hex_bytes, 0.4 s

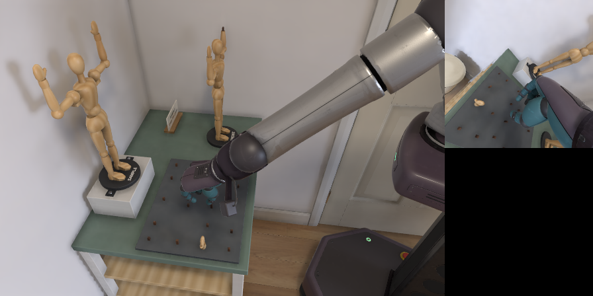R -60 586 459, 4 97 22, -99 0 16, 12, tips 15 27 125, 15 66 125, 7 43 74, -9 40 66, -21 39 60. Camera 745, -1 67 74, 100 1 0

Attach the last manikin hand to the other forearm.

A0A7DAA377FC7AD7FFE0F800800800800800800800800800800800800800800800
